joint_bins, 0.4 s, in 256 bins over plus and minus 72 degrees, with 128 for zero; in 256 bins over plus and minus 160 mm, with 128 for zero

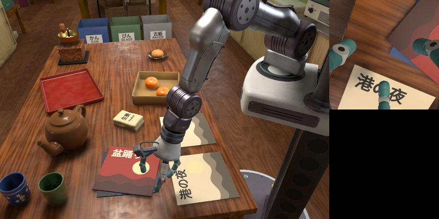R joints -62 58 99 1 124, 278 416 84, 17 32 -93, 50 -84 -20, 69, tips 0 -41 123, 36 21 123, -36 21 123. Torso joints 632. Camera 51 795 636, 38 -71 -60, -89 -46 -1

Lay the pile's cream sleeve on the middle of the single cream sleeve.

132 127 130 127 107 255 128 109 128 145 138 128 111 138 128 128
